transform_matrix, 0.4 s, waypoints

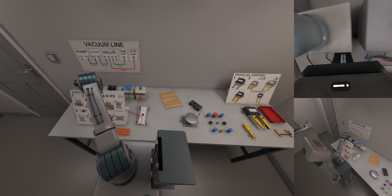R 457 -570 47, 16 -15 -98, -99 0 -17, 14. Base. Head -87 48. Camera -73 73 790, 3 -66 -75, -100 -5 0
matrix: -0.025 -0.986 0.164 0.457 -0.989 0.000 -0.150 -0.570 0.147 -0.166 -0.975 0.047; gripper: 0.014
base: 0.000 0.000 0.000
head: -1.519 0.845

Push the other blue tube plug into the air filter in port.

matrix: -0.025 -0.986 0.165 0.456 -0.986 -0.002 -0.167 -0.584 0.165 -0.167 -0.972 0.047; gripper: 0.000
head: -1.518 0.844
